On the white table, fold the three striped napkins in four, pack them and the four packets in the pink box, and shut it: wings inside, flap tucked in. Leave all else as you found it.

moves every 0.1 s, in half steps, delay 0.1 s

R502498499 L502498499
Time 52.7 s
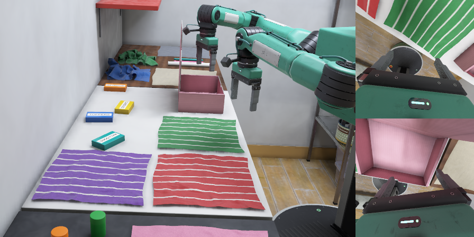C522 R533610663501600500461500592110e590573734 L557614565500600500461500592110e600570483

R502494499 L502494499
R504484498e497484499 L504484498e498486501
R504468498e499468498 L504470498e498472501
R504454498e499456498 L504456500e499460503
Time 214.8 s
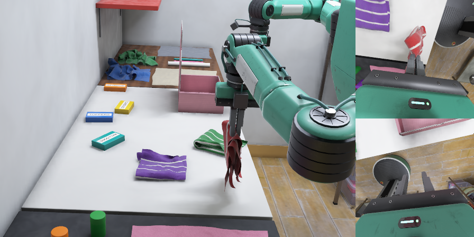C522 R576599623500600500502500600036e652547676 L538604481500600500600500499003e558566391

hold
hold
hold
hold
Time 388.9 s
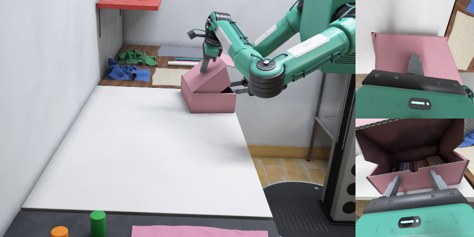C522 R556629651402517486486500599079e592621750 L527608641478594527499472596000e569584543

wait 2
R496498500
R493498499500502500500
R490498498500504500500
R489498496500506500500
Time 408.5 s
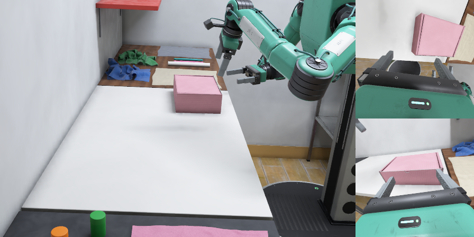C522 R561618661404512475475500597110e624630765 L539592601479594527499472596110e593574510

L507496446
L503498474
hold
hold
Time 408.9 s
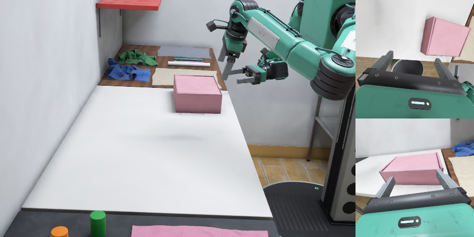C522 R561618661404512476475500597110e624630765 L540591588479594527499472596110e603570502

hold
L503498501
hold
hold
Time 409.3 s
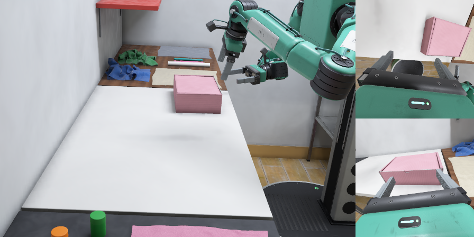C522 R561618661404512476475500597110e624630765 L540591588479594527499472596110e603570502

hold
hold
hold
hold
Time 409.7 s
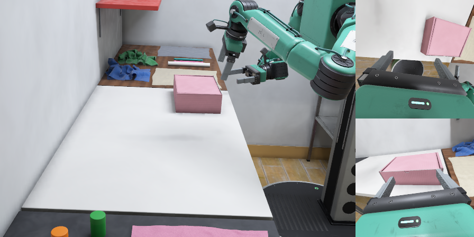C522 R561618661404512476475500597110e624630765 L540591588479594527499472596110e603570502

hold
hold
hold
hold
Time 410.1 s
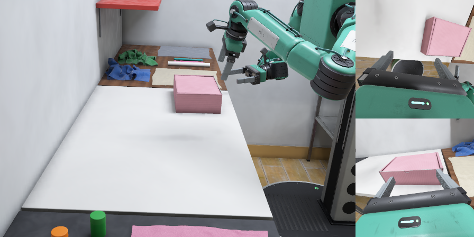C522 R561618661404512476475500597110e624630765 L540591588479594527499472596110e603570502

done
